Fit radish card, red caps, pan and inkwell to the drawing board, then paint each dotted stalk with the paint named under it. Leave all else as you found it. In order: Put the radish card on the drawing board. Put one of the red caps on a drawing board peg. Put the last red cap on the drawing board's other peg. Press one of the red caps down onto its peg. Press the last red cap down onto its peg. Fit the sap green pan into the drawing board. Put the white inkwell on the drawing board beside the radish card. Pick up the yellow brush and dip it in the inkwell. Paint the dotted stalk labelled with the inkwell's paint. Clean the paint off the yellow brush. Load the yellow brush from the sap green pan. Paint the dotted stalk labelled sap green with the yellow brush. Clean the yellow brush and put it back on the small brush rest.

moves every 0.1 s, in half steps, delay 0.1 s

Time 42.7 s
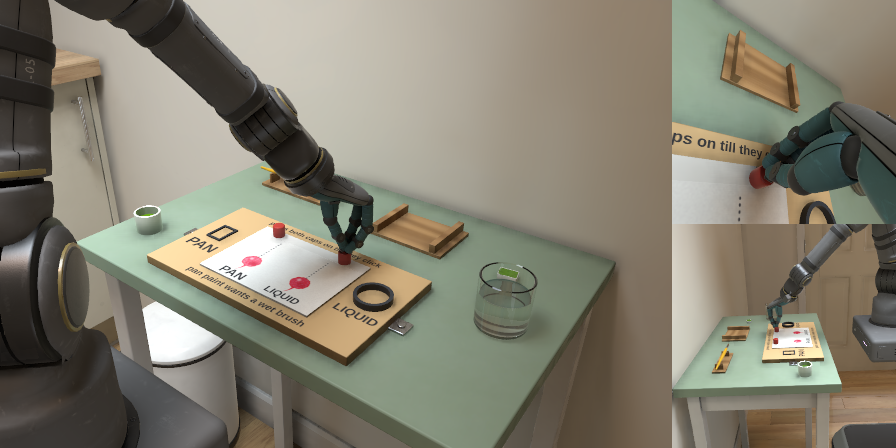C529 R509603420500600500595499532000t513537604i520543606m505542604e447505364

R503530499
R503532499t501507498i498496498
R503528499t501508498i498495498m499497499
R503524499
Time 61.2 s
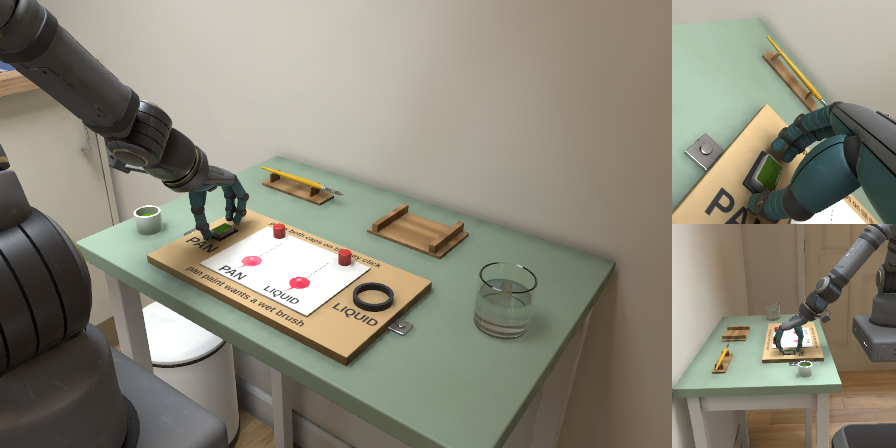C529 R463605441506600508559490580041t512510605i521563605m506563606e427507360

R428442522494458503500t500505500i499501500
R403456531492444502500
R383474538489436503500
R383496538489436503500
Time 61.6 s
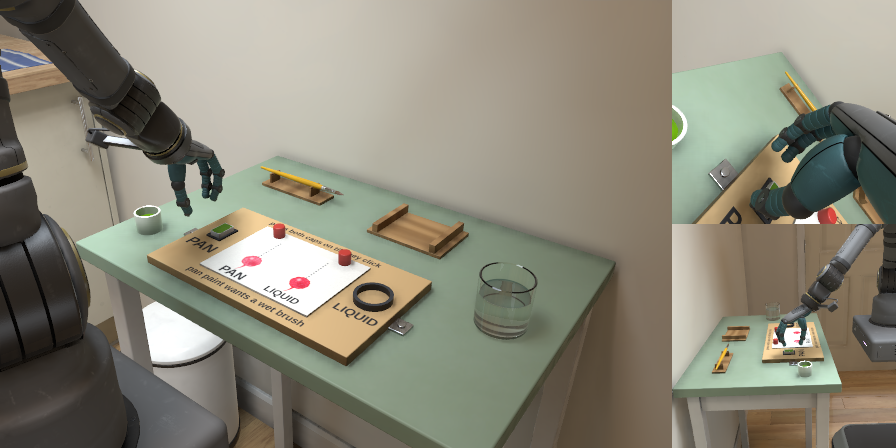C529 R452597444503600505539494592037t513514605i520564605m506563606e438503356

R395514533491442504500
R423520524493456505500
hold
R484508505499488502500
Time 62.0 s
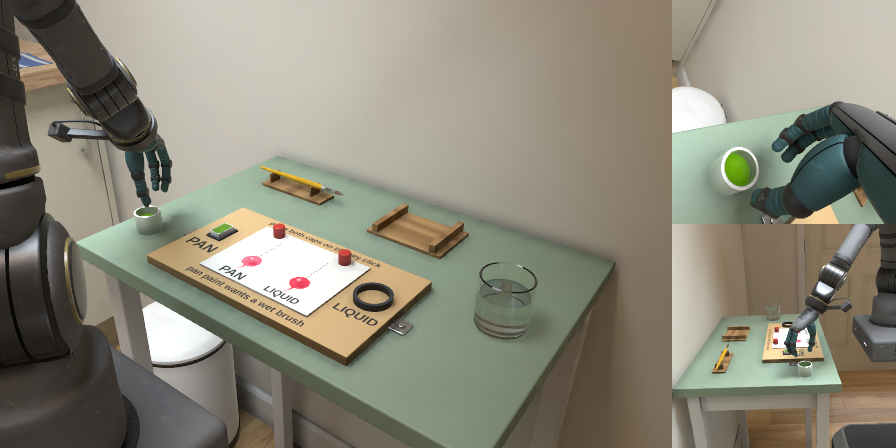C529 R435599450500600500509500600036t513514605i520564605m506563606e441504361

R496502500
hold
hold
R503504499t500498500i500502500m500503500
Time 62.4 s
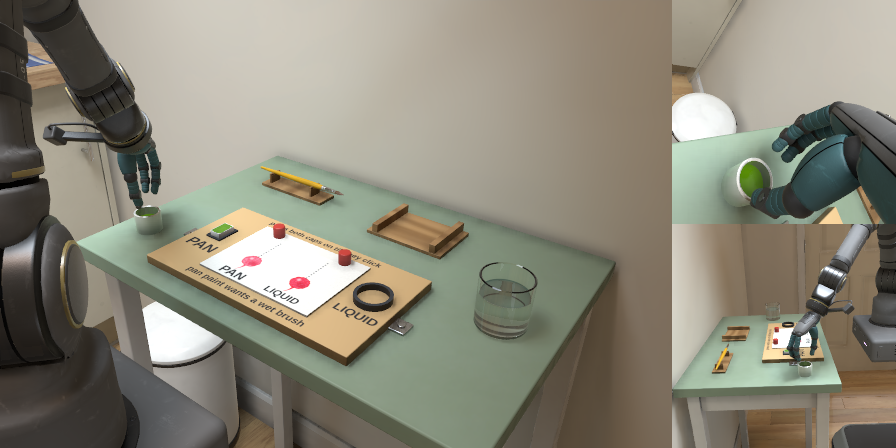C529 R434599450500600500507500600036t513514605i520564605m506563606e441504361

R503508499t500492500i500508500m500509500
R503514499i500509500
R503518499t500493500
R503520499
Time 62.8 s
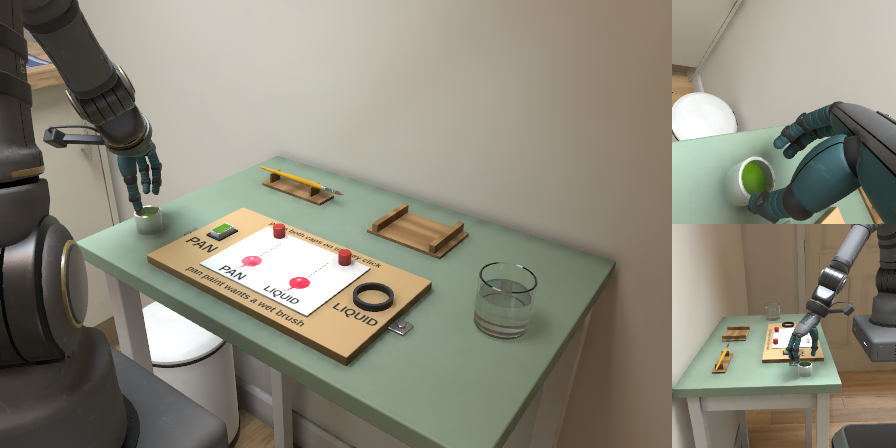C529 R434601450500600500507500600051t512508605i520572606m506571606e440505362

R502520501
R502518501
R502520501
R502520501
